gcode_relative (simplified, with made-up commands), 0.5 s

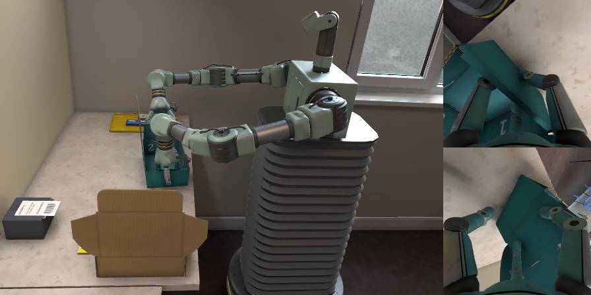R 601 -199 884, -10 60 -80, -12 79 60, 85, tips 0 -51 147, 44 25 147, -44 25 146. L 562 67 809, -9 -6 -99, 3 100 -7, 3, tips 0 12 146, 3 -7 142, -7 -6 142. Base. Camera 547 1366 1627, -12 -88 -46, -99 9 8

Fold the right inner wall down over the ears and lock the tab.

T1 G91 G1 X-8.3 Y49.3 Z-21.6 A-11.9 B-2.1 C0.4 S75.6
T1 M100 (thumb) 0.0 4.7 0.0
T1 M100 (index) -5.9 -3.1 -0.1
T1 M100 (middle) 7.0 -4.0 -0.5
T2 G91 G1 X0.0 Y0.0 Z0.0 A0.0 B0.0 C0.0 S32.8
T2 M100 (thumb) 1.0 0.6 0.1
T2 M100 (index) -3.9 -7.7 1.0
